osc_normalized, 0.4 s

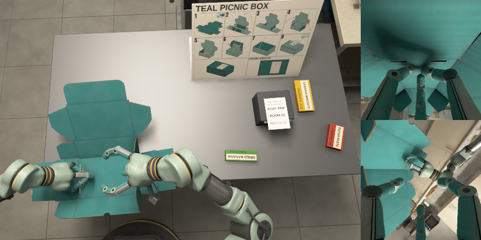R 486 -63 217, 3 83 -56, 2 56 83, 79, tips 0 -47 147, 41 24 147, -42 24 147. L 491 82 16, 2 -47 -88, 85 47 -23, 6, tips 0 9 143, 8 -5 144, -12 -7 146. Base. Camera 419 -253 1016, 25 -1 -97, -5 -100 0

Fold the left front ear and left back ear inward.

[-0.003, 0.045, -0.072, -0.207, 0.040, -0.028, 0.14, 0.000, 0.077, 0.000, -0.064, -0.039, 0.000, 0.065, -0.039, -0.001, -0.006, 0.022, 0.177, 0.000, 0.000, 0.000, 0.81, 0.000, 0.000, 0.000, 0.000, 0.000, 0.000, 0.000, 0.000, 0.000, 0.000, 0.000, 0.000]
